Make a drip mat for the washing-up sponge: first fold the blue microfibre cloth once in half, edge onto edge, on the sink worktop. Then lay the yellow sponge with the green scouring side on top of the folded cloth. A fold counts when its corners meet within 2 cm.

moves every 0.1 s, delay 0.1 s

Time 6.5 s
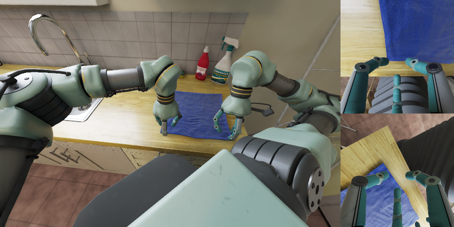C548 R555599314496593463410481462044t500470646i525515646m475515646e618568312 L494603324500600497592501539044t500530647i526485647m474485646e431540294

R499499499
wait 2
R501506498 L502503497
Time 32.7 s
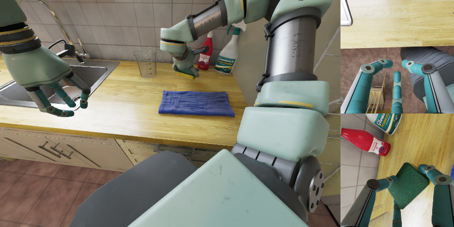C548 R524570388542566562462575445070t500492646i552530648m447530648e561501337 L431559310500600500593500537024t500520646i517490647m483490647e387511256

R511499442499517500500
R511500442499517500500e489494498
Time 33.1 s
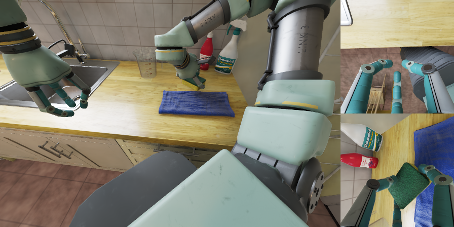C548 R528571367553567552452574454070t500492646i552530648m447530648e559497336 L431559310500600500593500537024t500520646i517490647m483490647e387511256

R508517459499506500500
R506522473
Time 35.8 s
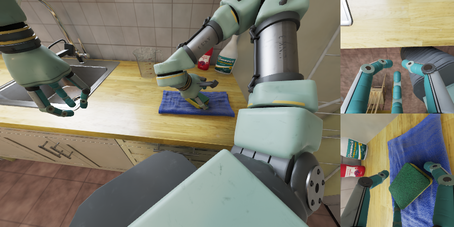C548 R531582355556567548449574456103t500466652i563536646m437536646e555505342 L431559310500600500593500537024t500520646i517490647m483490647e387511256

Rt500491501
R499494498t500491500 Lt500508500i508496500m493496500
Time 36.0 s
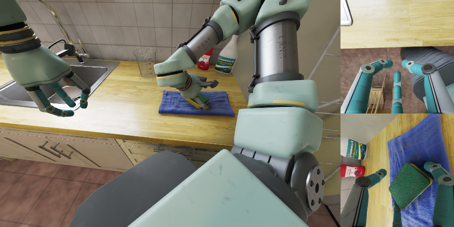C548 R531582355556567548449574456107t500461652i563536646m437536646e555505342 L431559310500600500593500537024t500520646i517490647m483490647e387511256

R498486497t500491500 Lt500517500i515492500m485491500
R495474494t500491500 Lt500523500i521488500m479488500
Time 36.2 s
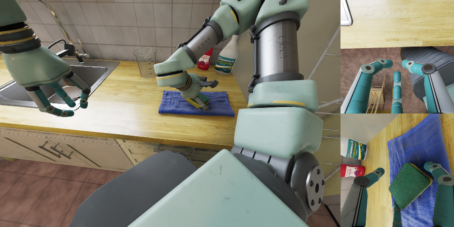C548 R531582355556567548449574456110t500457653i563536646m437536646e555504342 L431559310500600500593500537027t500522646i519489647m481489647e387511256

R492462492t500491499 Lt500526500i523487500m477487500
R489455490t500491499 Lt500526500i524486500m476486500
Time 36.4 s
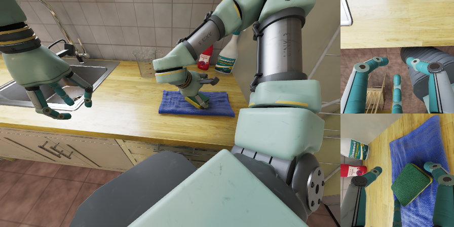C548 R530576354556567548449574456114t500449653i563536646m437536646e555499337 L431559310500600500593500537063t500540647i534480647m466481647e387511255

R487452488t500491499e498473477 Lt500526500i524486500m476486500
R486454487t500491499e495475477 Lt500525500i524486499m476486499
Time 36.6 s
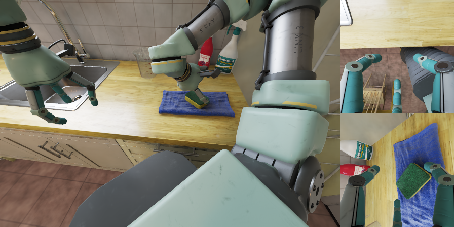C548 R528568353556567548449574456118t500444652i563536646m437536646e555494333 L431559310500600500593500537097t500558647i549472647m451472648e387511256

R486456486t500493498e494479480 Lt500520500i519489499m481489499
R487463487t500494498e494486488 Lt500513499i511494499
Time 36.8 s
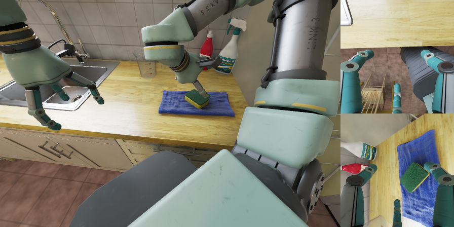C548 R525559350556567548449574456122t500438651i563536646m437536646e555489329 L431559310500600500593500537132t500574647i564463647m436463647e387511256

R490472490t500495498e495495496
R493483494t500494498e496500501 Lt500501500
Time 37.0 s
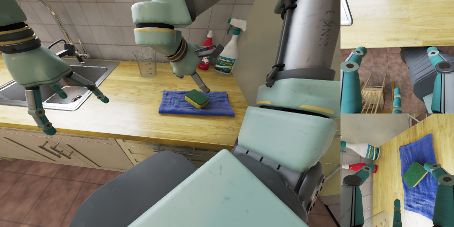C548 R522553348556567548449574456124t500434650i563536646m437536646e554488327 L431559310500600500593500537142t500582647i571459647m429459647e387511256

R497492497t500494498
Rt500495498 Lt500499500
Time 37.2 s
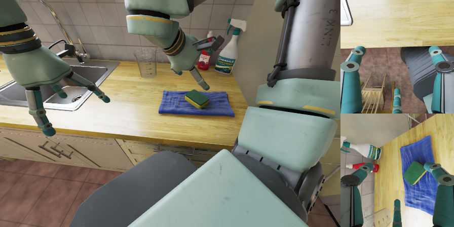C548 R521550347556567548449574456126t500432649i563536646m437536646e554488327 L431559310500600500593500537142t500583646i571459647m428459647e387511256

hold
hold
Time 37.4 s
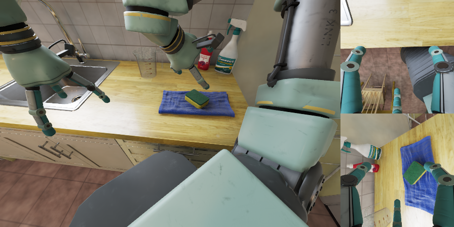C548 R521550347556567548449574456129t500428647i563536646m437536646e554488327 L431559310500600500593500537142t500582647i571459647m428459647e387511256

hold
hold
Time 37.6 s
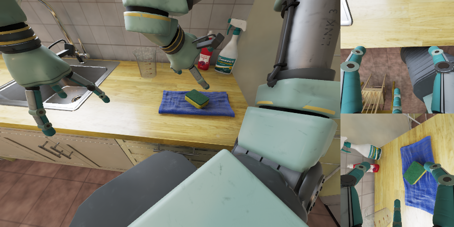C548 R521550347556567548449574456129t500427647i563536646m437536646e554488327 L431559310500600500593500537142t500582647i571459647m428459647e387511256

hold
hold
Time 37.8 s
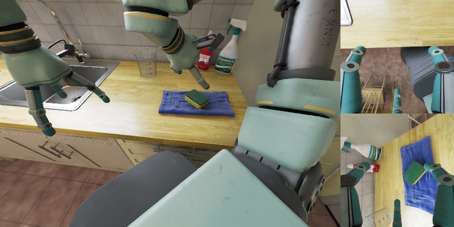C548 R521550347556567548449574456129t500427647i563536646m437536646e554488327 L431559310500600500593500537142t500582647i571459647m428459647e387511256

hold
hold
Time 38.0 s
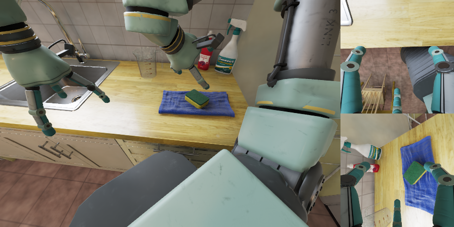C548 R521550347556567548449574456129t500427647i563536646m437536646e554488327 L431559310500600500593500537142t500582647i571459647m428459647e387511256

hold
hold
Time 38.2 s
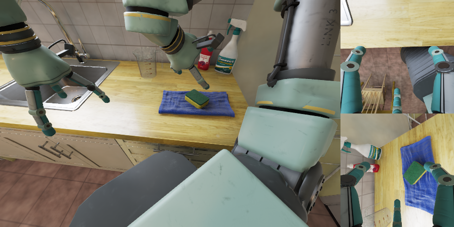C548 R521550347556567548449574456129t500427647i563536646m437536646e554488327 L431559310500600500593500537142t500582647i571459647m428459647e387511256

done
